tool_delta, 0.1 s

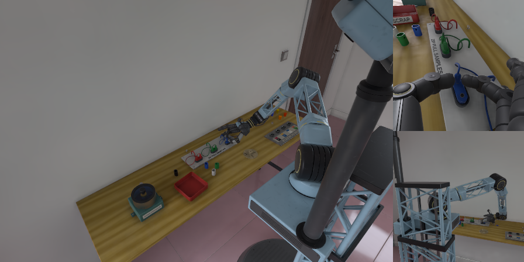R 169 999 1271, -84 45 -28, -32 0 95, 11, tips 0 -18 158, 30 96 176, 0 16 161, -30 95 176. Base. Camera 1051, -3 59 81, 100 5 0

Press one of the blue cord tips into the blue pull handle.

R506500498500479497504t500498500i500506497m500502500r500508497 B500500500
